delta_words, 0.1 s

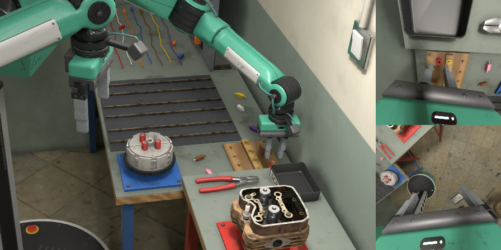R -141 636 978, 0 100 0, -20 0 -98, 110. L 306 1068 1445, 0 100 -1, -100 -1 -10, 28. Base. Camera 1138, 3 56 83, 100 -5 0

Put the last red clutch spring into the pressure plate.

R right 0 tipaway 0 L left 1 down 4 tipaway 0 B500500500
